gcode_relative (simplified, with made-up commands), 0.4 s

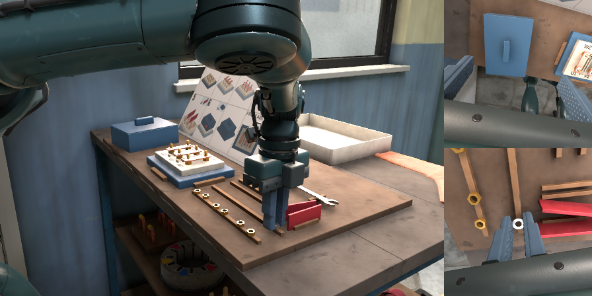R 464 -268 37, 0 0 -100, 99 12 0, 15. L 499 321 266, 0 0 -100, 0 -100 0, 110. Base. Camera 79 -711 355, 50 81 -31, 85 -53 0

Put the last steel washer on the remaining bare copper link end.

T1 G91 G1 X1.8 Y13.7 Z49.5 A0.0 B0.0 C0.0 S10.8
